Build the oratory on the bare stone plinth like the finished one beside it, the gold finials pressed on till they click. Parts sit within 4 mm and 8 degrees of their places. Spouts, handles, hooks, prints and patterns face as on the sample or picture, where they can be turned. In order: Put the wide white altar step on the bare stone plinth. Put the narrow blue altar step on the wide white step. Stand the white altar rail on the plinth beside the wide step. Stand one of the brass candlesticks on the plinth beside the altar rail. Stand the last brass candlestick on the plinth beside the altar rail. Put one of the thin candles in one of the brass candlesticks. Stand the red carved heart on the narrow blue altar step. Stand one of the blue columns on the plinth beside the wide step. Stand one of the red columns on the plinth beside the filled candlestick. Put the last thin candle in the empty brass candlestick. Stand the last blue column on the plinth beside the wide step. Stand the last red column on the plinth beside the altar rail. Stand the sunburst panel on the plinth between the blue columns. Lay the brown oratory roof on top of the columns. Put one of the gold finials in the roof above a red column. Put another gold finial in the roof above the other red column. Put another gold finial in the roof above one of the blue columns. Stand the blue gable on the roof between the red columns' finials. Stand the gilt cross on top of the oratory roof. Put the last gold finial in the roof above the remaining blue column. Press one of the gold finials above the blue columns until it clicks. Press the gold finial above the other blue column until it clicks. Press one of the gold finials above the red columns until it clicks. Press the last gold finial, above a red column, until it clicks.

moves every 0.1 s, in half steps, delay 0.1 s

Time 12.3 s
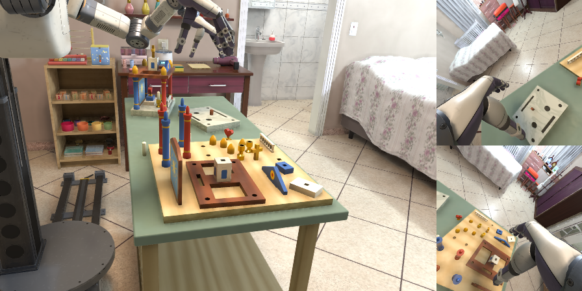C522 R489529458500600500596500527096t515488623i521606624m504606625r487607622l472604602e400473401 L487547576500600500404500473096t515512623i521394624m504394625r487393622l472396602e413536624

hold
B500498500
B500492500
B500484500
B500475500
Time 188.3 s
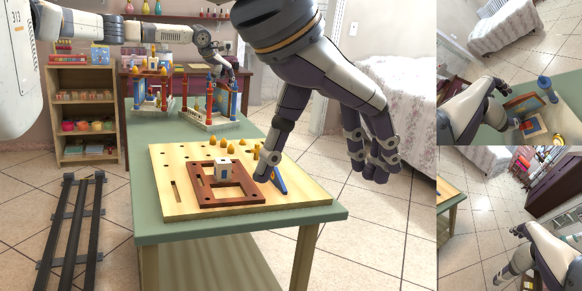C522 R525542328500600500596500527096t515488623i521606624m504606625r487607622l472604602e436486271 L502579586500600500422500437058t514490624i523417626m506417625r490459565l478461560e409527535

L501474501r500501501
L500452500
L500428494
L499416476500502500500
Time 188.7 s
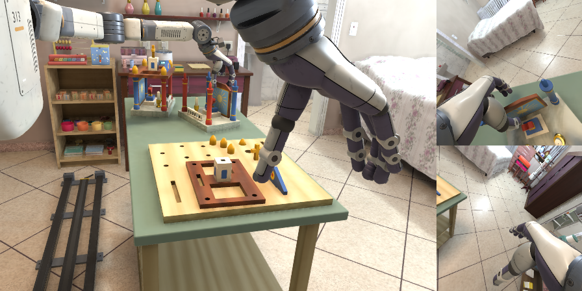C522 R525542329500600500596500527096t515488623i521606624m504606625r487607622l472604602e436486271 L503575587500600500422500437058t514490624i523417626m506417625r490460566l478461560e409525536

L501416446500506500500
L500438417500508500500e467476512
L500468397499510501500e469484511
L501496388499510501500e472492508
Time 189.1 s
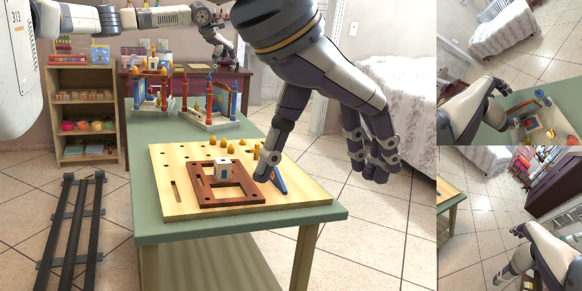C522 R525542328500600500596500527096t515488623i521606624m504606625r487607622l472604602e436486271 L503558574500600500420500440058t514490624i523417626m506417625r490460566l478461560e403519538

L502512384499510501500
L501518383500510500500
L501522383500510500500
L502520384499510501500
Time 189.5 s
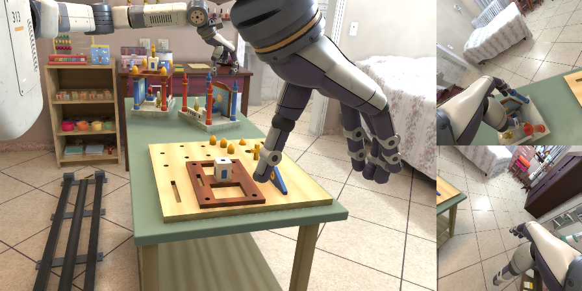C522 R525542328500600500596500527096t515488623i521606624m504606625r487607622l472604602e436486271 L503560551500600500416501446058t514490624i523417626m506417625r490460566l478461560e399520539

L502520384499510501500
L502520384499512501500
L502522384500512500500
L502520384499510501500e527504493
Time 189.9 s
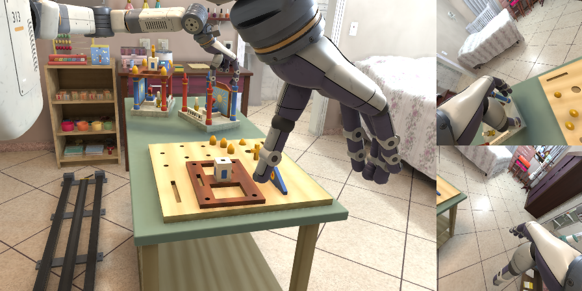C522 R525542328500600500596500527096t515488623i521606624m504606625r487607622l472604602e436486271 L503564531500600500413500451058t514490624i523417626m506417625r490460566l478461560e401522538

L501520383497510500500
L501518383499510501500
L501522383500510500500
L502520384500510500500
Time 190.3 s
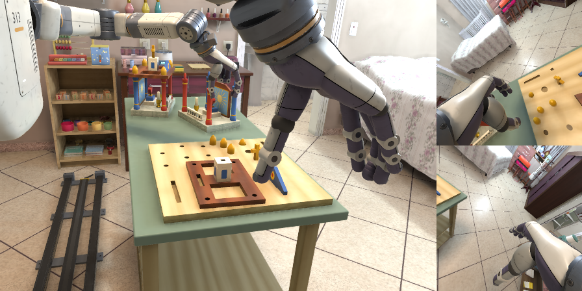C522 R525542328500600500596500527096t515488623i521606624m504606625r487607622l472604602e436486271 L503568507500600500409500458058t514490624i523417626m506417625r490460566l478461560e407524537

L501520385500510500500e558512474
L501520385500510500500
L502520384500510500500
L502522384499510501500
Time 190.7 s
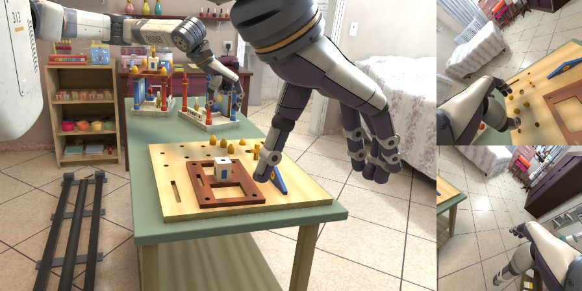C522 R525542328500600500596500527096t515488623i521606624m504606625r487607622l472604602e436486271 L504572481500600500406500465058t514490624i523417626m506417625r490460566l478461560e422528530

L502520384499510501500
L501522385500510500500e569520447
L499528387500510500500e566518445
L500534397500510500500e559522443
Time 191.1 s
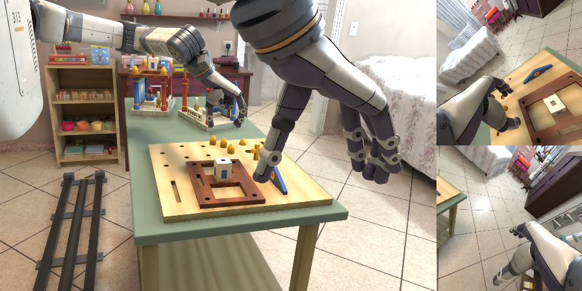C522 R525542328500600500596500527096t515488623i521606624m504606625r487607622l472604602e436486271 L504577458500600500404500471058t514490624i523417626m506417625r490460566l478461560e436532520

L500540414500508500500e546526450
L501542443500506500500e528524465
L499542470
L499532490
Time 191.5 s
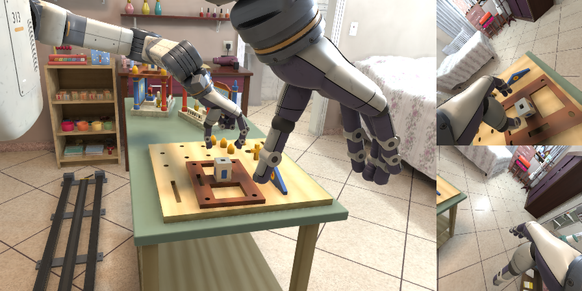C522 R525542328500600500596500527096t515488623i521606624m504606625r487607622l472604602e436486271 L504584443500600500403500476058t514490624i523417626m506417625r490460566l478461560e442536512

L500518500
hold
hold
hold
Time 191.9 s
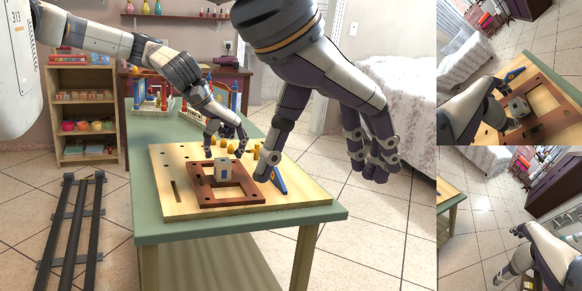C522 R525542328500600500596500527096t515488623i521606624m504606625r487607622l472604602e436486271 L504588442500600500403500476058t514490624i523417626m506417625r490460566l478461560e442538511

L499510499t501495500i500504500m500505500
L499520499499500499500
L500530500t500495500i500504500m500505500
L501530501t500496500i500505500m500505500
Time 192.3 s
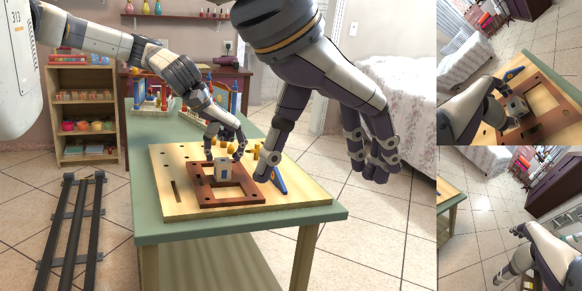C522 R525542328500600500596500527096t515488623i521606624m504606625r487607622l472604602e436486271 L504590442500600500403500476050t515486624i523420626m506421625r490460566l478461560e442539511

L500526500t500496500i500505500m500505500
L500520497t500496500i500506500m500505500
Lt500496500i500506500m500505500
Lt500496500i500506500m500505500
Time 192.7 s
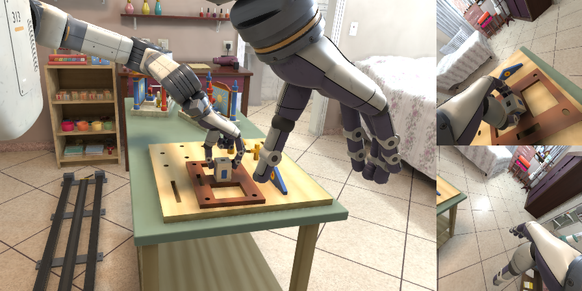C522 R525542328500600500596500527096t515488623i521606624m504606625r487607622l472604602e436486271 L504595442500600499403500476038t515481624i523427626m506428625r490460566l478461560e441543511

Lt500496500i500506500m500505500
Lt500495500i500506500m500506500
Lt500496499i500502499m500502499
Lt501489498i500504498m500504498r500500498l500500498
Lt501482496i499507498m500506497r500500497l501500497
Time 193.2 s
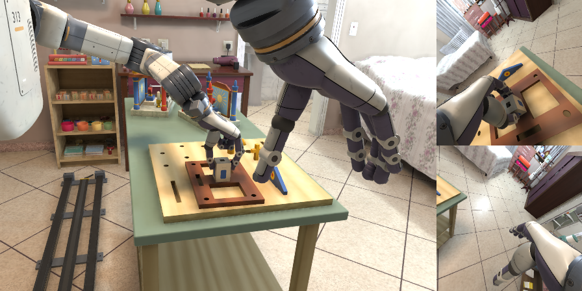C522 R525542328500600500596500527096t515488623i521606624m504606625r487607622l472604602e436486271 L504595442500600500403500476033t515479625i524431625m506431625r490460565l478461559e441543511

Lt501482496i499508498m500507497
Lt501482496i499510498m499509497r500500497l501499497
L500496500r500500497
L500490500l500500498
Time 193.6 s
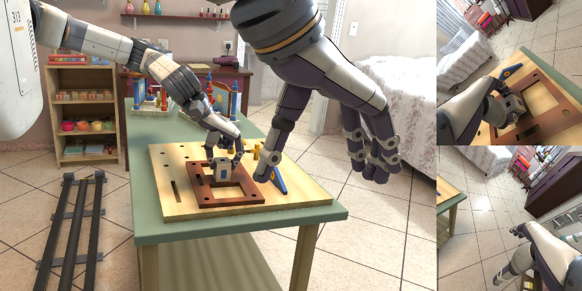C522 R525542328500600500596500527096t515488623i521606624m504606625r487607622l472604602e436486271 L504595442500600500403500476032t515478624i524431625m506431625r490460562l479460556e441543511

L501480501r500500497l500500498
L501470501
L500454500r500499497l500499498e507472504
L499432501e510462504
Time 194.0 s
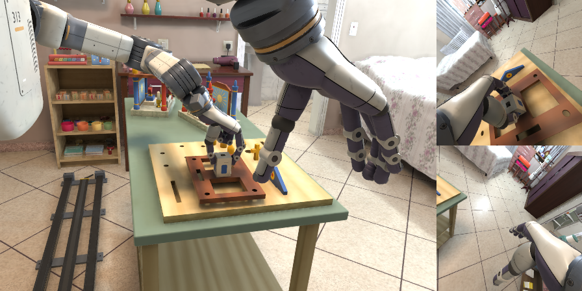C522 R525542328500600500596500527096t515488623i521606624m504606625r487607622l472604602e436486271 L504591442500600500403500476032t515478624i524432625m506431625r490460559l479460554e441541511

L498412510e505454511
L497400525500498500500r500499499l500499498e497450520
L495402549500496500500e481446535
L493416573500494500500
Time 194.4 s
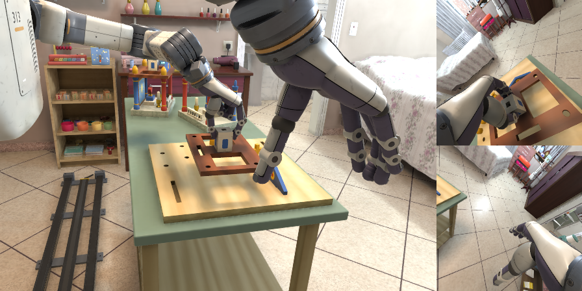C522 R525542328500600500596500527096t515488623i521606624m504606625r487607622l472604602e436486271 L504571447501600500403500475032t515478624i524432625m506431625r490459557l478458551e441530515

L491436595501492501500r500499499
L491452609501492501500
L488466614500492500500
L488474614500492500500e420484552
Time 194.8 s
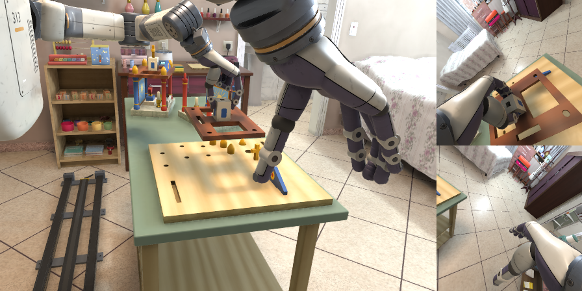C522 R525542328500600500596500527096t515488623i521606624m504606625r487607622l472604602e436486271 L502561467500600500405500470032t515478624i524432625m506431625r490458556l478458551e428524526

L488476617500490500500e419482548
L489476616500490500500e424478540
L489478616500490500500
L489476616500492500500
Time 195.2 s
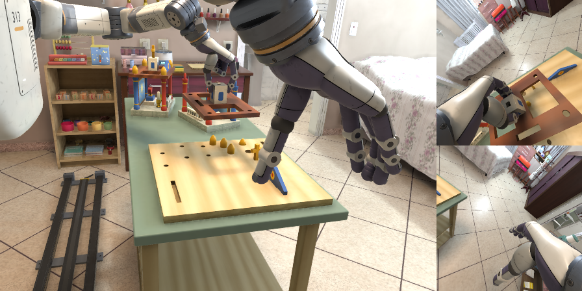C522 R525542328500600500596500527096t515488623i521606624m504606625r487607622l472604602e436486271 L500557488500600500407500464032t515478624i524432625m506431625r490458556l478458551e416522533

L489476616500492500500
L489478616500490500500
L489478616500490500500
L489476616501490499500
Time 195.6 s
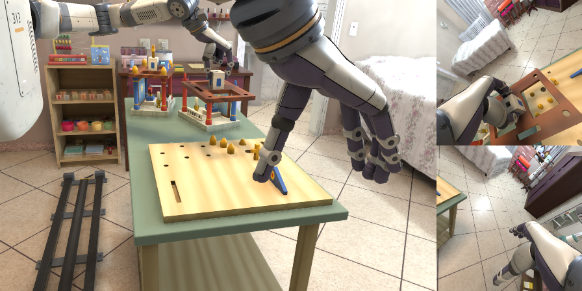C522 R525542328500600500596500527096t515488623i521606624m504606625r487607622l472604602e436487271 L497552511500600499409500459032t515478624i524432625m506431625r490458556l478458551e403520538

L489476616501490499500e456486509
L488476617500490500500
L488476617501492501500
L489478616500492500500
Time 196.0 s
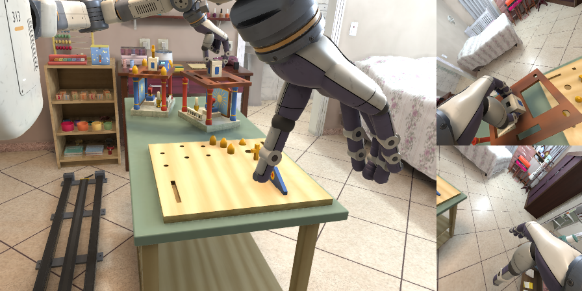C522 R525542328500600500596500527096t515488623i521606624m504606625r487607622l472604602e436486271 L495547534500600499412500453032t515478624i524432625m506431625r490458556l478458551e394518540

L491478614501490499500
L489478616500490500500
L488482614500490500500
L489492616500492500500
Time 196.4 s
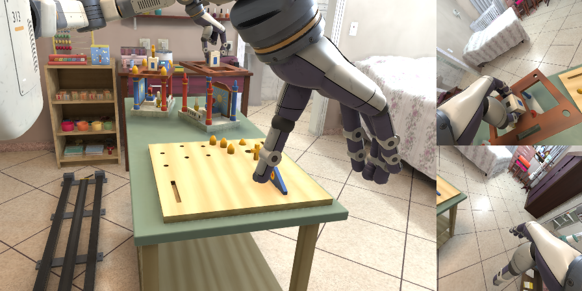C522 R525542328500600500596500527096t515488623i521606624m504606625r487607622l472604602e436486271 L493543557500600499415500448032t515478624i524432625m506431625r490458556l478458551e392517540

L491512603503492500500e508496500
L493534579503494500500
L495546549
L497548523
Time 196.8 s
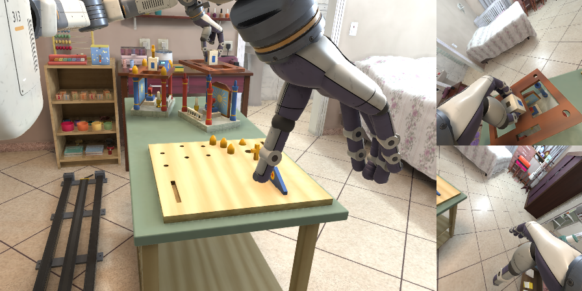C522 R525542329500600500596500527096t515488623i521606624m504606625r487607622l472604602e436486271 L491547576500600499417500444032t515478624i524432625m506431625r490458556l478458551e394516540

L500534506501498499500
L500518497
hold
hold
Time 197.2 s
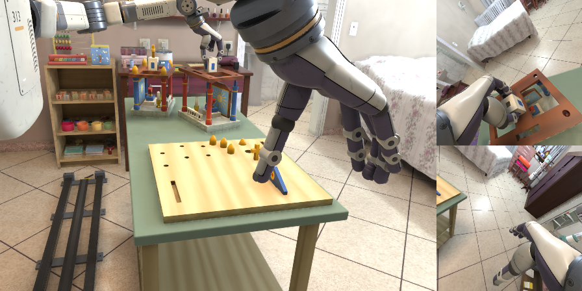C522 R525542328500600500596500527096t515488623i521606624m504606625r487607622l472604602e436486271 L491553578501600500418501443032t515478624i524432625m506431625r490458556l478458551e393518540

hold
L499502501499500501500
L499506501497500500500
L500508500497500500500
L500506500
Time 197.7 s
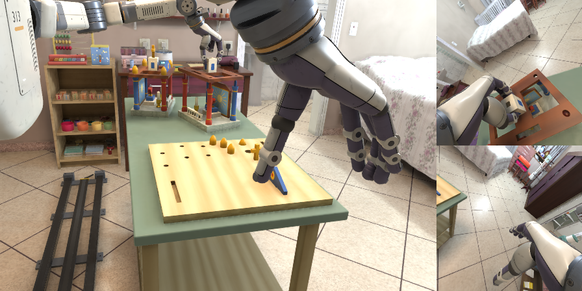C522 R525542328500600500596500527096t515488623i521606624m504606625r487607622l472604602e436486271 L491553578500600499418500443032t515478624i524432625m506431625r490458556l478458551e393519540

L500506500
L500506500
L500508500
L500508500
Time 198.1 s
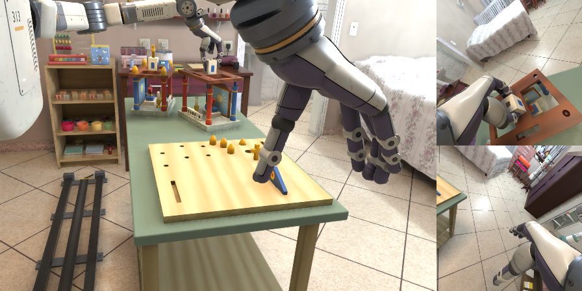C522 R525542328500600500596500527096t515488623i521606624m504606625r487607622l472604602e436486271 L491555578500600498418499443032t515478624i524432625m506431625r490458556l478458551e393519540

L500510500
L500510500t502482496m500508498r499499500
hold
hold
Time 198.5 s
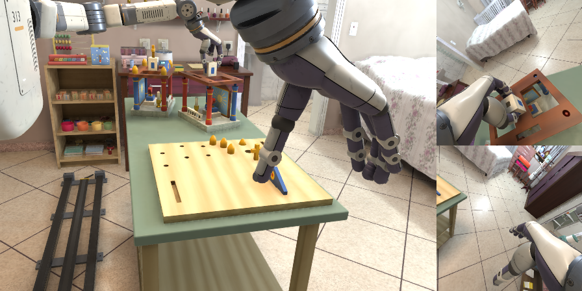C522 R525542328500600500596500527096t515488623i521606624m504606625r487607622l472604602e436486271 L491557578500600499418500443032t515478624i524432625m506431625r490458556l478458551e392520540

hold
L499506499
L499512499
L500518500
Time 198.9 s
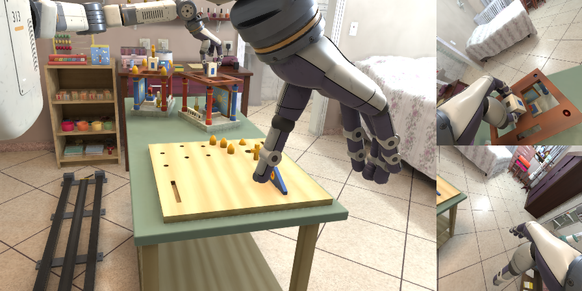C522 R525542328500600500596500527096t515488623i521606624m504606625r487607622l472604602e436486271 L491558578500600498418499443032t515478624i524432625m506431626r489457556l478458551e392520540

L501516501
hold
hold
hold
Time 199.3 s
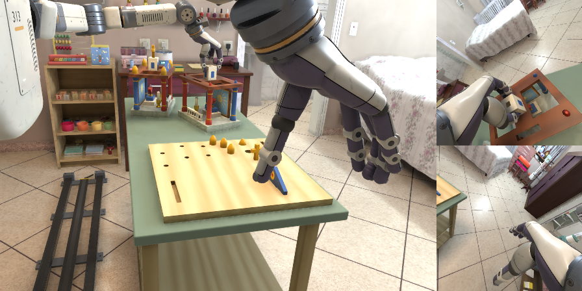C522 R525542328500600500596500527096t515488623i521606624m504606625r487607622l472604602e436486271 L491560578501600499418500443032t515478624i524432625m506432625r489457556l478458551e392520540

L499502499t502486497i499507498m500506498
Lt501495499i500502499m500502499
L500500500t500501500i500499500m500499500
Lt500503500i500497500m500497500
Lt500505500i500495500m500495500
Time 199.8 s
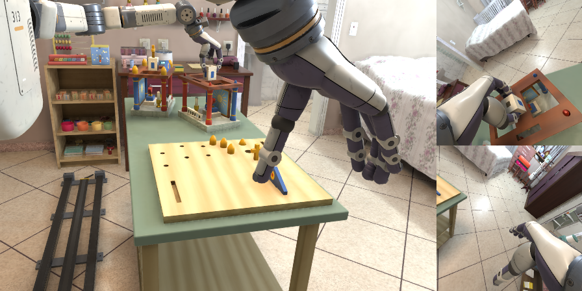C522 R525542328500600500596500527096t515488623i521606624m504606625r487607622l472604602e436486271 L491560578500600499418500443034t516480624i524431625m506431625r489457556l478458551e392520540

Lt500509500i500489500m500489500r500502503l501502504
Lt500506500i500491500m500491500r501503504l500501503
Lt500502500i500495500m500495500r500502506l501502506
Lr500500504l500500503
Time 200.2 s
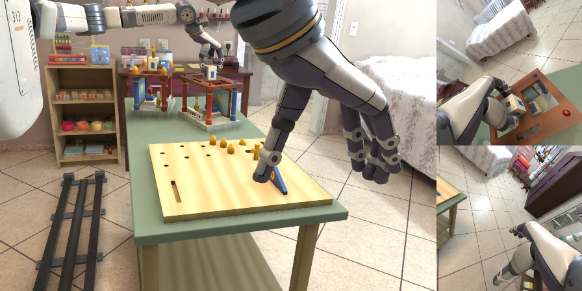C522 R525542328500600500596500527096t515488623i521606624m504606625r487607622l472604602e436486271 L491560578500600499418499443052t515487624i524420625m507420626r490460560l478460554e392520540

Lr500500503l500500503
Lr500500502l500500502
Lr500500502
L500498500r500500502
L500486500r500500502l501500501
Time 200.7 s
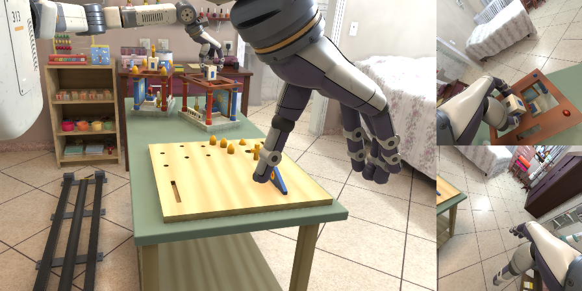C522 R525542328500600500596500527096t515488623i521606624m504606625r487607622l472604602e436486271 L491560578500600499418499443051t515486624i524420625m507420626r490460564l478460558e392520540

L500472500
L500462500
L500462500l500500501
L500476500
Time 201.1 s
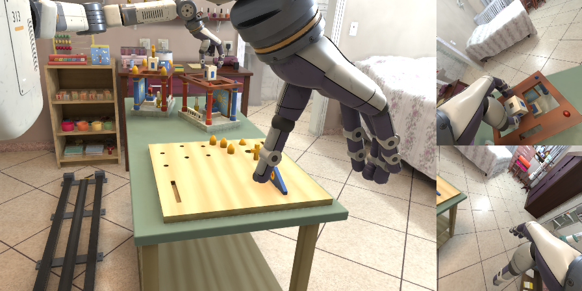C522 R525542328500600500596500527096t515488623i521606624m504606625r487607622l472604602e436486271 L491556578500600498418500443051t515486624i524420625m507420626r490460566l479460559e393519540

hold
hold
hold
L500484497t500495500i500505500m500505500
L502472493
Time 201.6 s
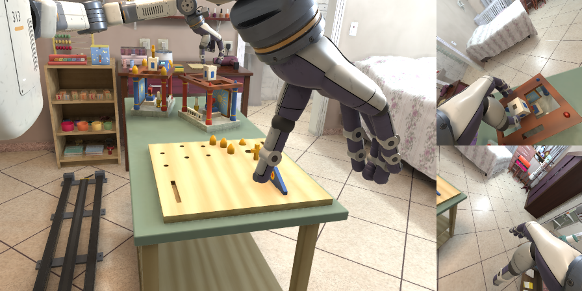C522 R525542328500600500596500527096t515488623i521606624m504606625r487607622l472604602e436486271 L491553578500600498418499443051t515486624i524420625m507420626r490460566l478461560e393519540

L508474465500498500500t500495500i500505500m500505500
L514492434500496500500t500496500i500502500
L521514410500494500500t500499500e496496501
L523536400500494500500e503500500
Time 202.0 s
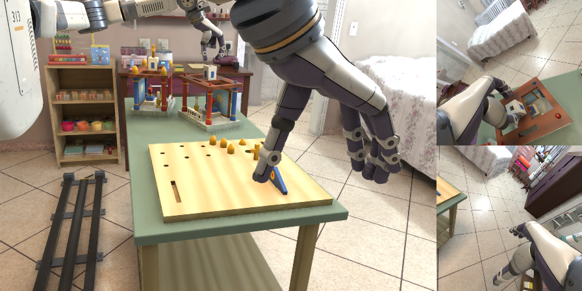C522 R525542328500600500596500527096t515488623i521606624m504606625r487607622l472604602e436486271 L493549569501600499419500441040t515480625i524426625m506426625r490460566l478461560e393518540

L523548397500494500500e510508499
L525556396499494501500
L524556399499494501500
L523556397500494500500
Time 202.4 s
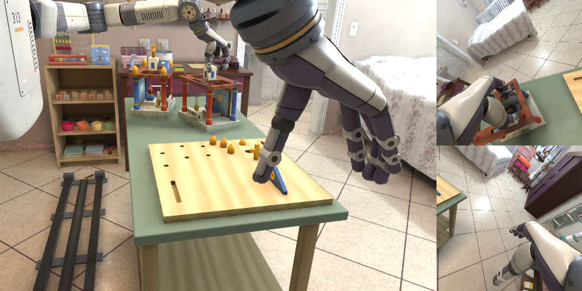C522 R525542328500600500596500527096t515488623i521606624m504606625r487607622l472604602e436486271 L498558549500600499422500438040t515481625i524426625m506426625r490460566l478461560e396520539

L523556397500494500500
L522554399500494500500
L523556400500494500500
L523556400500494500500
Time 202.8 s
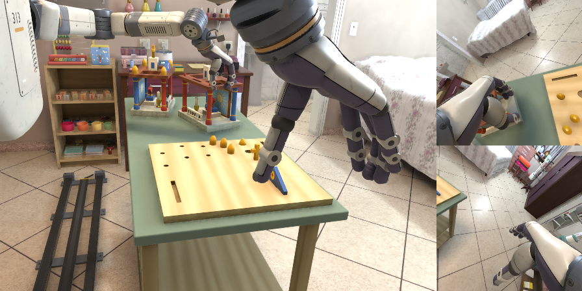C522 R525542328500600500596500527096t515488623i521606624m504606625r487607622l472604602e436486271 L502569528500600499424500435040t515481625i524426625m506426625r490460566l478461560e404525537

L523556397499494501500e563524476
L523554397500494503500
L523556400501494501500
L522560404500494500500
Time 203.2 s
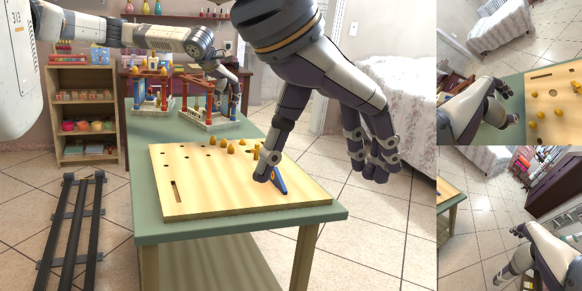C522 R525542328500600500596500527096t515488623i521606624m504606625r487607622l472604602e436486271 L506579511500600499427499432040t515481625i524426625m506426625r490460566l478461560e414529533

L518558418500494500500
L515556432
L509548458500498500500e527522476
L503540477e514514486
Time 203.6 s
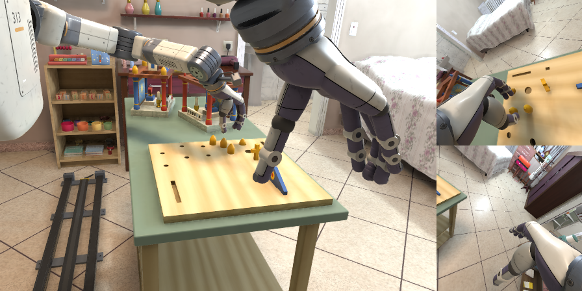C522 R525542328500600500596500527096t515488623i521606624m504606625r487607622l472604602e436486271 L510590494500600500430500429040t515481625i524426625m506426625r490460566l478461560e425537526

L501522496
hold
hold
hold
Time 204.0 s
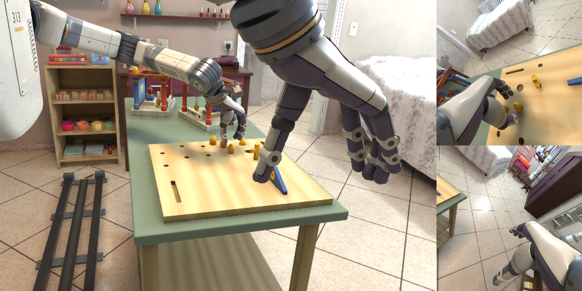C522 R525542328500600500596500527096t515488623i521606624m504606625r487607622l472604602e436486271 L511596491500600500430500429040t515481625i524426625m506426625r490460566l478461560e427539524

hold
L501512499t500495500i500505500m500505500
L501524499501498499500
L501534499t500495500i500505500m500506500
L501534501t500495500i500505500m500506500
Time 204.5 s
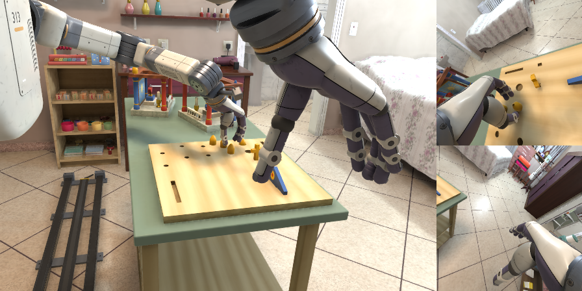C522 R525542328500600500596500527096t515488623i521606624m504606625r487607622l472604602e436486271 L511598491500600500430500429033t515478625i524429625m506430626r490460566l478461560e427540524

L500530500t499496500i500505500m500506500
L500522500t499495500i500505500m500506500
L500510500t500495500i500505500m500506500
L500504500t500495500i500505500m500506500
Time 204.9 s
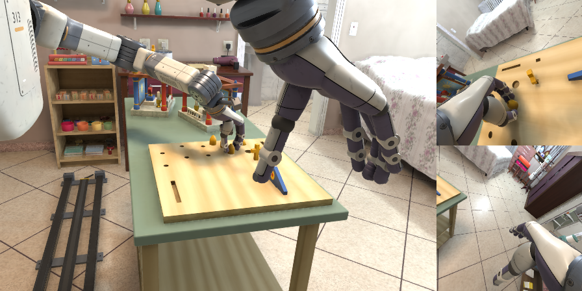C522 R525542328500600500596500527096t515488623i521606624m504606625r487607622l472604602e436486271 L511604491500600500430500428022t515473625i524435625m506437626r490460566l478461560e427543523

Lt500500499i500505500m500501500
Li500506500m500500499
Lt500494498i500501499m500503498
L500494500t501492499m500504499r500500498l500500498
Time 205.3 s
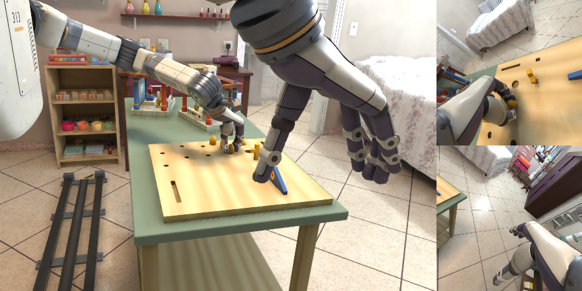C522 R525542328500600500596500527096t515488623i521606624m504606625r487607622l472604602e436486271 L511604491500600500430500428018t515472624i524440626m507439626r490460566l478461560e427543522

L500478500t501493499r500500497
L500454500i499501500l500500497
L500430500t500495499r500499498e504466510
L499410504r500499498e504454513
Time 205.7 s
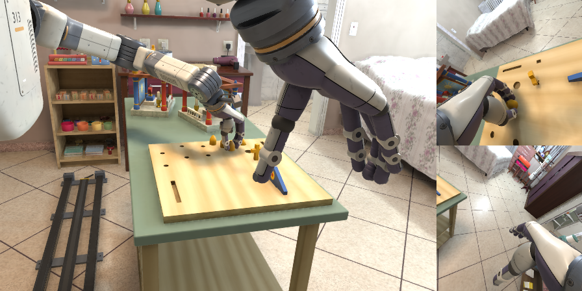C522 R525542328500600500596500527096t515488623i521606624m504606625r487607622l472604602e436486271 L511599491501600500430500428016t515470624i524439626m507439626r490460563l478460557e427540524

L496394513
L487394529500498503500
L476404550499496501500
L466422574500494500500
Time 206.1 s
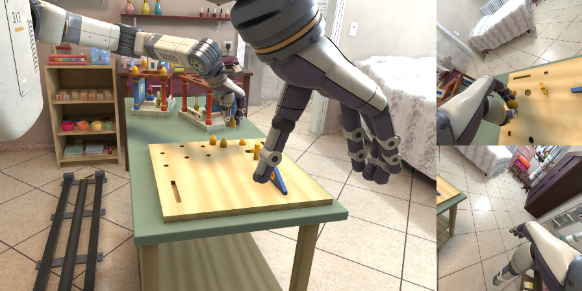C522 R525542328500600500596500527096t515488623i521606624m504606625r487607622l472604602e436486271 L510581493500600500431500428016t515470624i524439626m507439626r490459562l478460556e426533527

L459440590500494500500
L456454598500492500500e426466538
L453466604500492500500
L451472605500492500500
